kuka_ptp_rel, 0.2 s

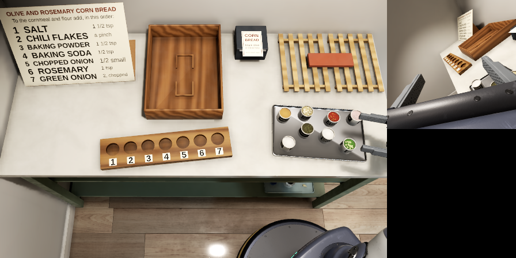R joints 73 35 99 69 105 59, 344 -239 252, 74 66 -7, 62 -73 -28, 110. Torso joints 512. Base. Camera 319 375 1202, 31 -21 -93, -57 -82 0

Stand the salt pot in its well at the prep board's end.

PTP_REL {A1 0.84, A2 -0.87, A3 1.23, A4 0.40, A5 -2.75, A6 0.30}
GRIP(70.0)
